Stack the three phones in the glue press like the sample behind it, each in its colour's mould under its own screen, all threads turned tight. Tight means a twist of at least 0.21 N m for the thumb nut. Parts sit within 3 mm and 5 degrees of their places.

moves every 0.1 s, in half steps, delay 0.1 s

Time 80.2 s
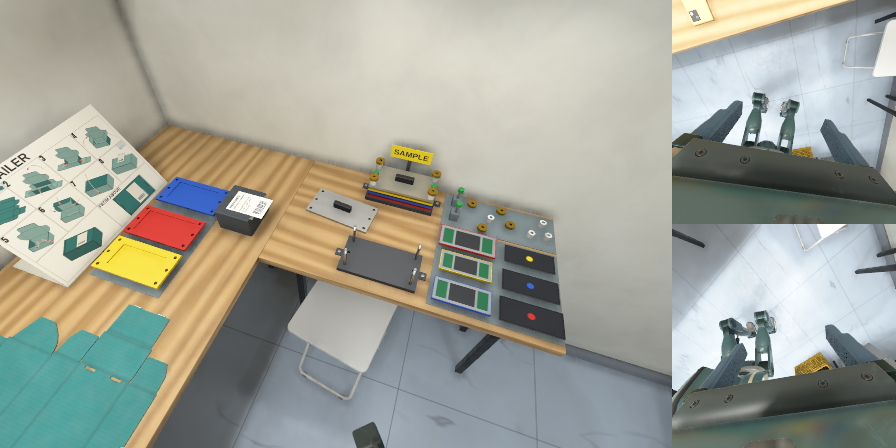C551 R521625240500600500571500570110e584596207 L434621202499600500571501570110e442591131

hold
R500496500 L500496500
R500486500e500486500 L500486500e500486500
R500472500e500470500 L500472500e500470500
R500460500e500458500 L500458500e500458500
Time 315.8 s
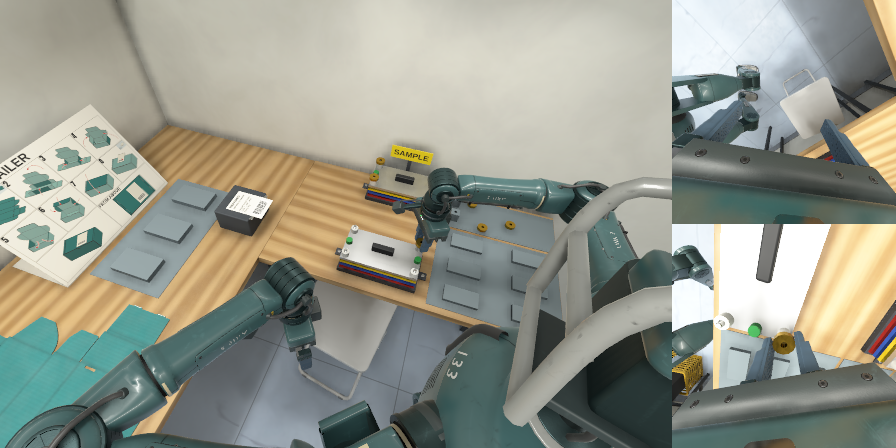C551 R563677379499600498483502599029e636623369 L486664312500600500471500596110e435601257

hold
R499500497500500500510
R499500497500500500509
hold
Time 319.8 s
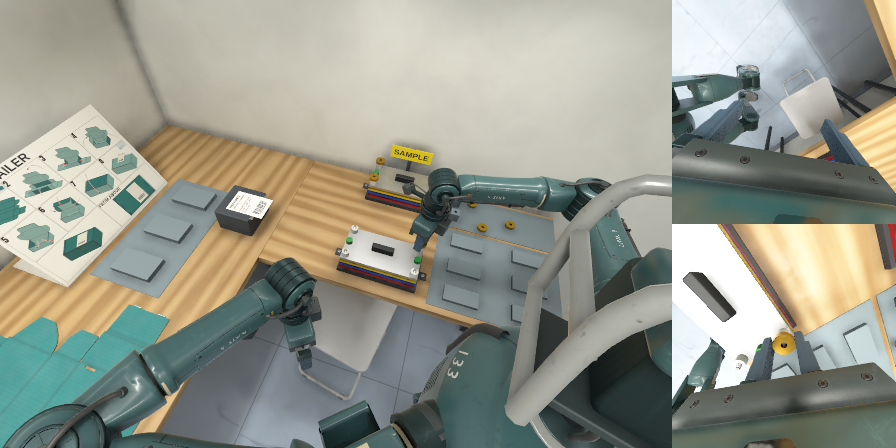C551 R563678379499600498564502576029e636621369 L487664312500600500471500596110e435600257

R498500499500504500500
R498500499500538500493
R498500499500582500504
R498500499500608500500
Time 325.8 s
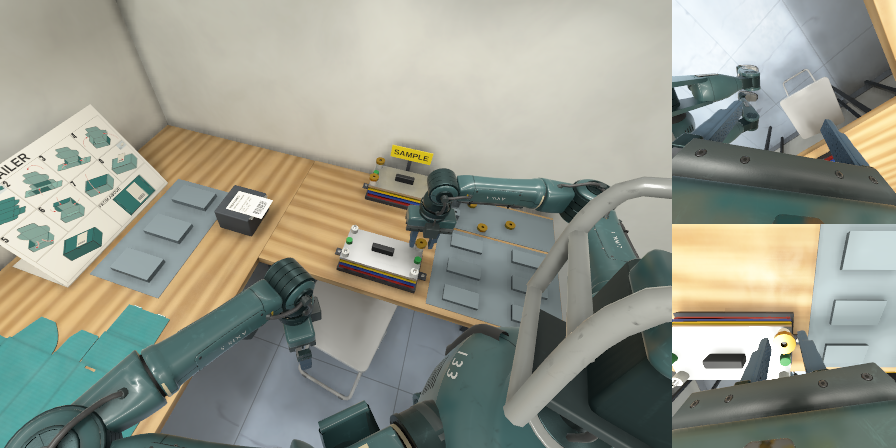C551 R563678379500600498599500489038e636623369 L486664312500600500471500596110e435600257

R500500500500384500500
R500498500500388500500
R500498500500422500500
R500500500500466500500
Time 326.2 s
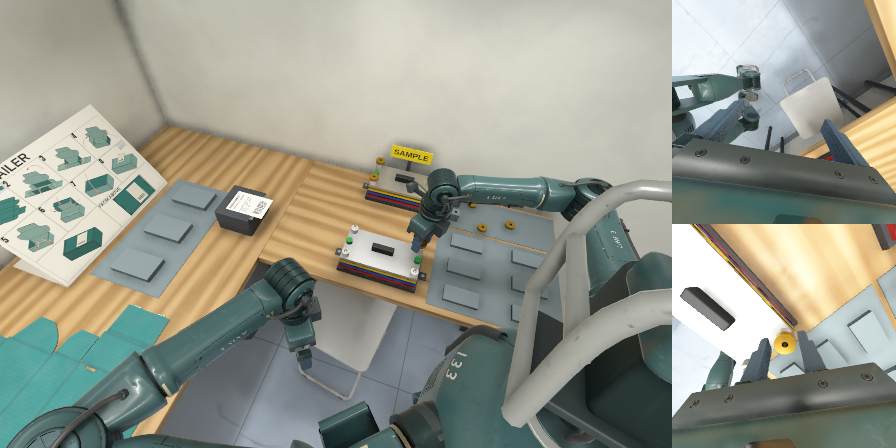C551 R562678379499600498575502566038e636622369 L486664312500600500471500596110e435601256

hold
hold
R500500500500500500485
hold
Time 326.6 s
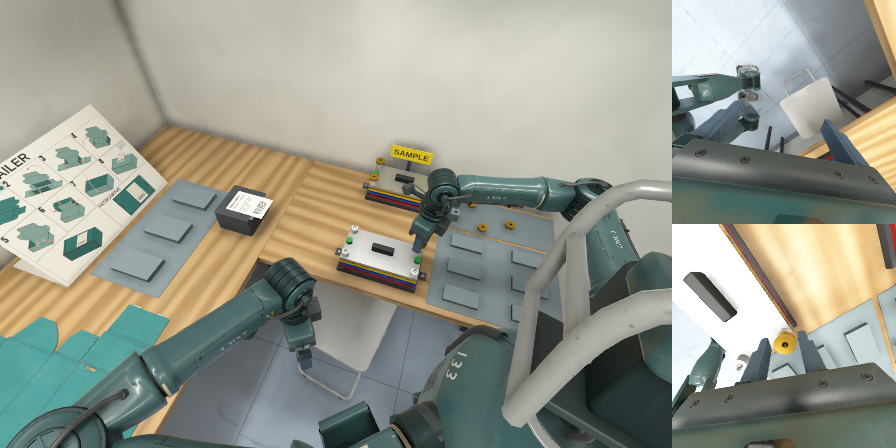C551 R562678379499600498565502576037e636622369 L486664312500600500471500596110e435601256

hold
hold
R499500497500504500500
R499500497500538500493
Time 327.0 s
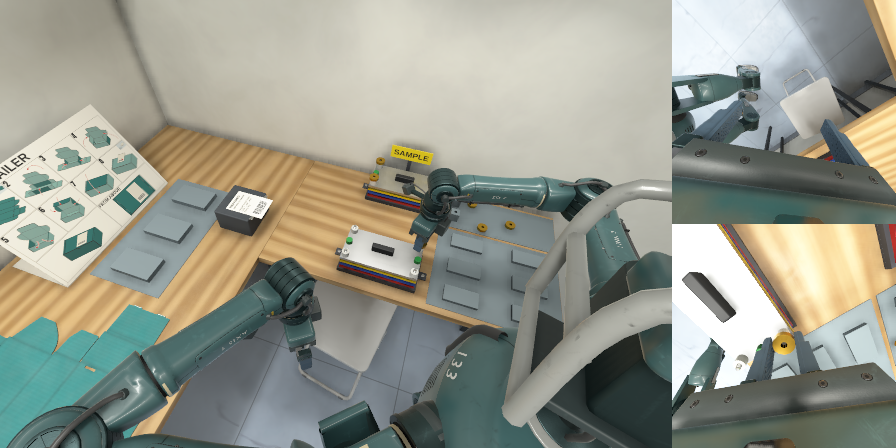C551 R563678379499600498565502576029e636622369 L487664312500600500471500596110e435601256

R499500497500582500504
R498500499500608500500
R498500499500616500500e500498500
R499500497500618500500
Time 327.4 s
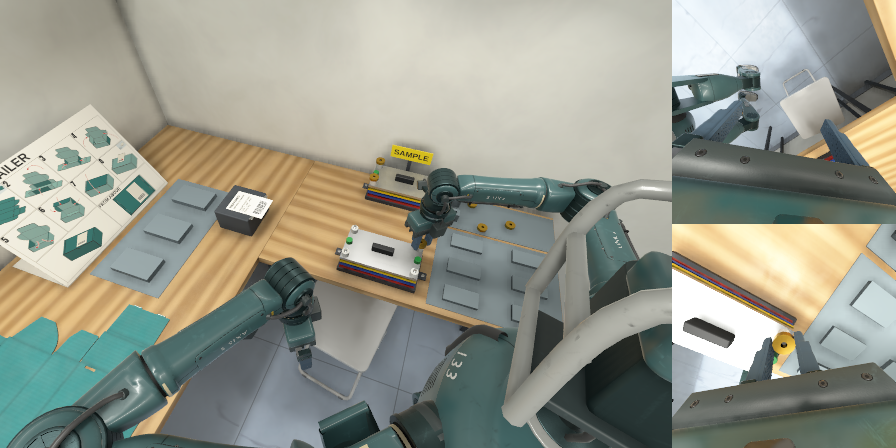C551 R563678379499600498596501528029e636622369 L487664312500600500471500596110e435601256

R499500497500616500500
R499500497500616500500
R499500497499616502500
R499500497499616502500e500498500
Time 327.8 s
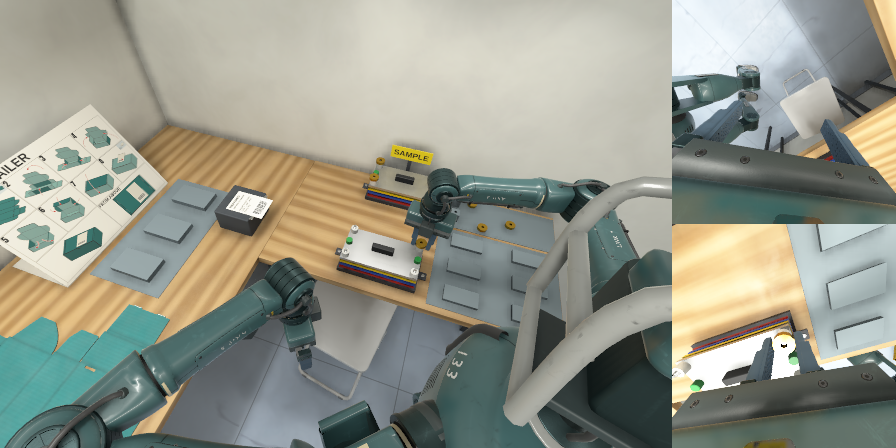C551 R563678379500600498585499447029e636622369 L486664312500600500471500596110e435601257

R499500497499616502500
R499500497500616500500
R499500497500616500500
R499500497500616500500
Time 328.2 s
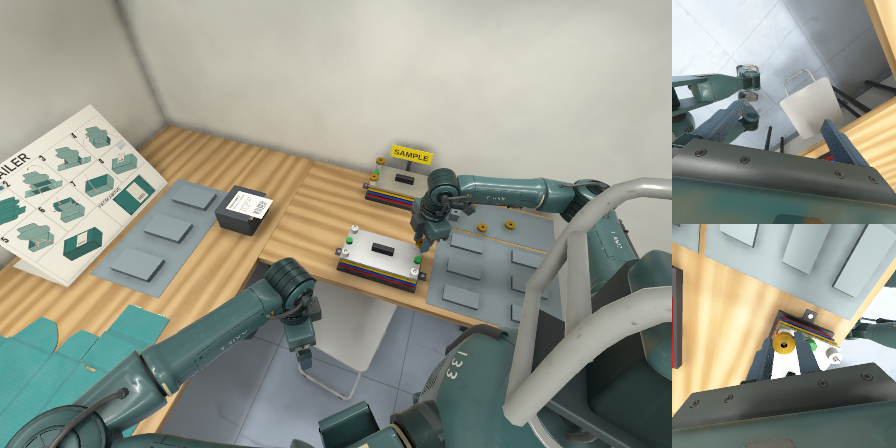C551 R563678379500600498517498402029e636623369 L486664312500600500471500596110e435601257

R499500497499616502500e500496500
R499500497499616502500
R499500497500616500500
R499500497500616500500
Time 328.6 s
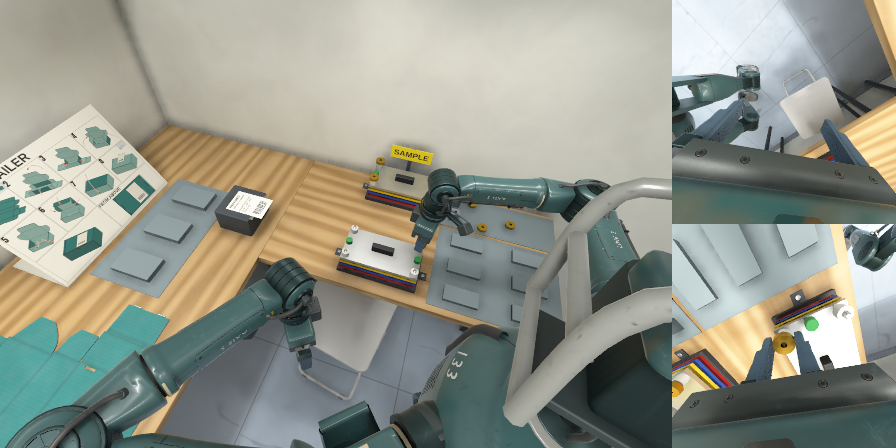C551 R563678379499600498438498421029e636622369 L486664312500600500471500596110e435601257

R499500497500616500500
R499500497500616500500
R499502497499616502500
R499502497499616502500e500498500
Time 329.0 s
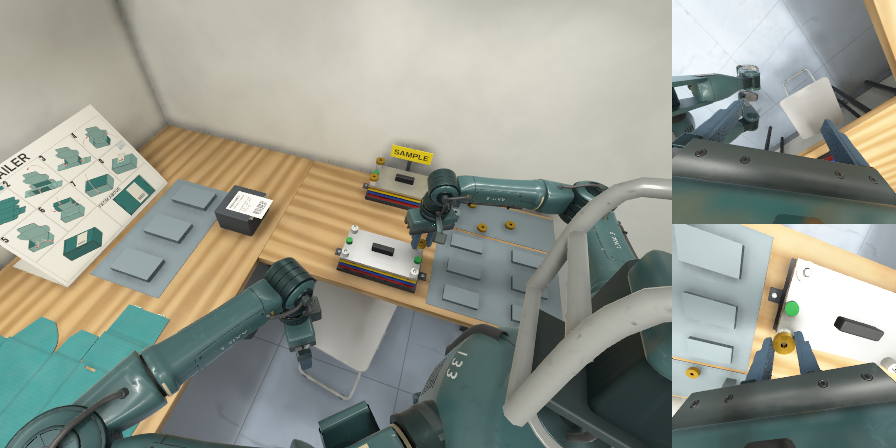C551 R563678379499600498401499483029e636624369 L486664312500600500471500596110e435601257

R499502497499616502500
R499500497497616501500
R499500497497616501500
R499500497500616500500
